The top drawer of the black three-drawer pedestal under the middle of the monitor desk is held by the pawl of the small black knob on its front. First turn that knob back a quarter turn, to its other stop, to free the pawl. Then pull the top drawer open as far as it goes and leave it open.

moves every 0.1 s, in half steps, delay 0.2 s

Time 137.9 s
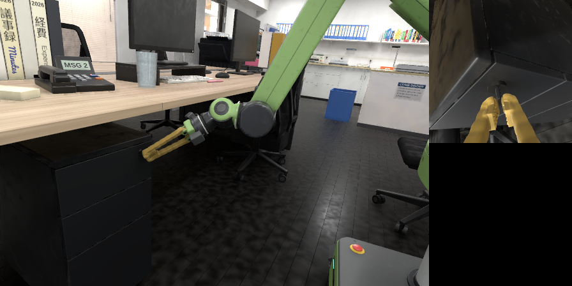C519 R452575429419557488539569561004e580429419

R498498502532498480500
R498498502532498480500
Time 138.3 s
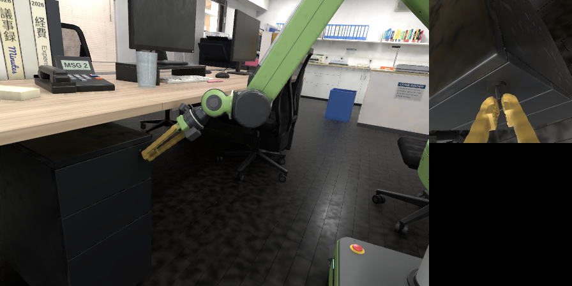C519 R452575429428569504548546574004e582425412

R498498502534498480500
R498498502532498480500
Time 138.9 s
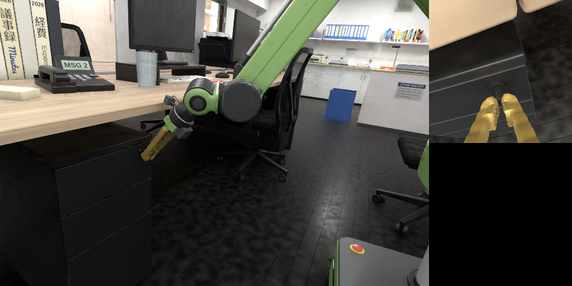C519 R452575429445578530554506584005e580426403

R498496502530498481500
R498496502524498485500
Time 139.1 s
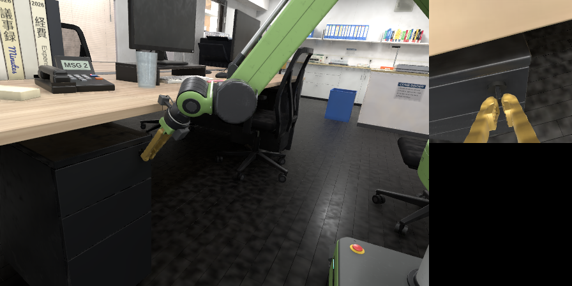C519 R452575430451577540554491584005e579428399

R498496502517498488500
R498496502513498492500
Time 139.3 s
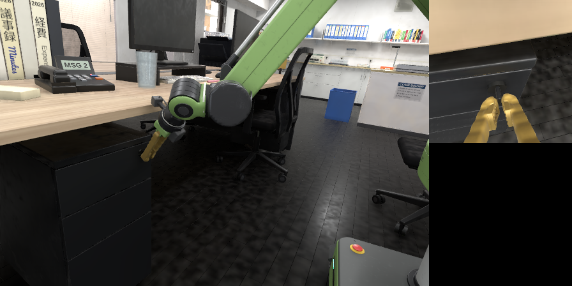C519 R452575430456576547553479582005e577429397

hold
hold
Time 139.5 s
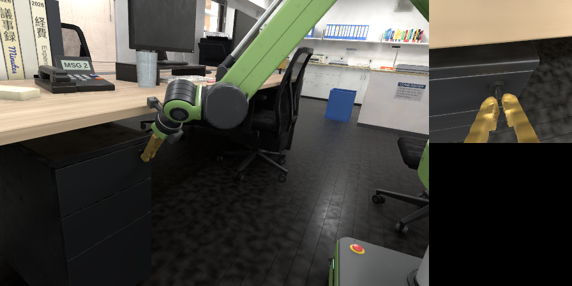C519 R452575430458575550552475582005e577430397

R498498500491500507500
R498498500479500514500
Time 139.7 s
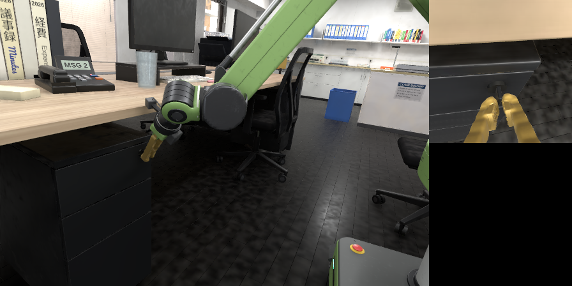C519 R452575430458575552551472581005e576430396

R498498500474500517500
R498498500476502517500
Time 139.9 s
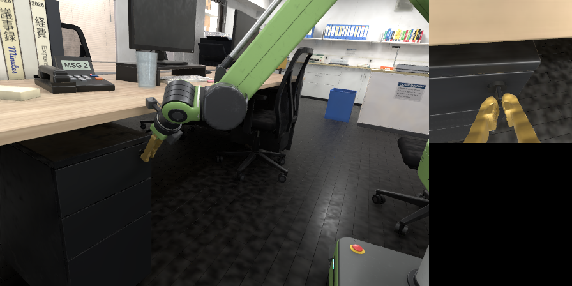C519 R452575430456576548552478583005e578429398

R500498500483502510500
R502498498
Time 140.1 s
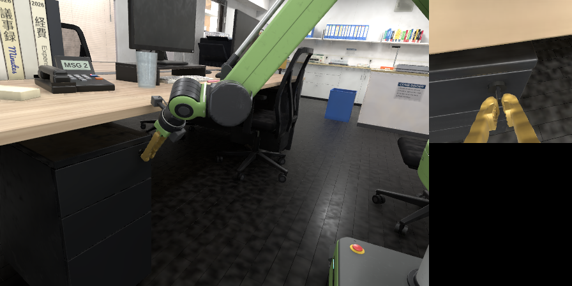C519 R452575430451577540552489584005e579427400

R506498497
R507498495
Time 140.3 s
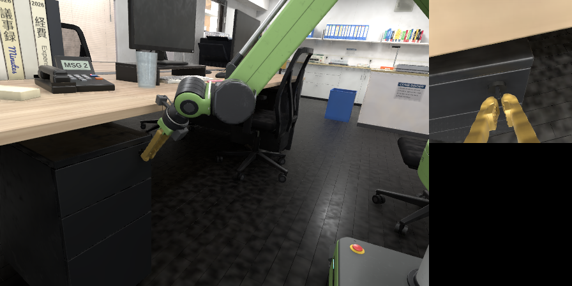C519 R452575430449578537553495585004e580426401

R509498495
R511498493
